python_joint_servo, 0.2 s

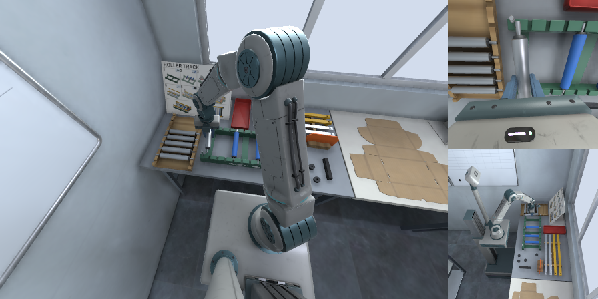R joints -29 32 13 109 -10 40 41, 437 301 121, 0 0 -100, 11 -99 0, 27. Torso joints 555. Base. Camera -9 159 731, 52 7 -85, 14 -99 0
arm.servo_j([-0.500, 0.555, 0.220, 1.906, -0.178, 0.696, 0.709])
arm.gripper.move(0.027)
torso.move(0.555)
base.move(0.000, 0.000, 0.000)

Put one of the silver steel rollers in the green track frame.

arm.servo_j([-0.506, 0.614, 0.176, 1.911, -0.175, 0.628, 0.773])
arm.gripper.move(0.000)
